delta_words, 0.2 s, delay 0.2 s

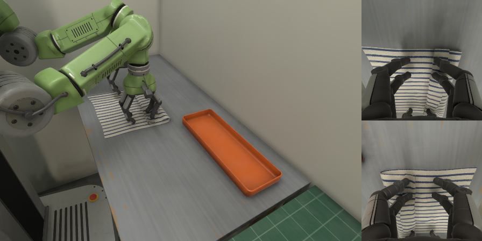R -98 418 559, 0 100 0, -89 0 -46, 48, tips 18 -32 147, 18 32 147, -18 30 147, -18 -29 146. L -181 416 723, 0 100 0, 89 0 46, 48, tips 18 32 147, 18 -32 146, -18 -31 147, -18 32 147. Base. Camera 448, 5 61 79, 100 -7 0

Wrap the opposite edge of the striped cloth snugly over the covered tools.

R left 31 up 26 near 18 tipnear 1 cw 9 open 1t500501500i500501500m500502500r500496500 L left 34 up 26 near 16 ccw 10 close 1t500500500i500500500m500499500r500501500 B500500500
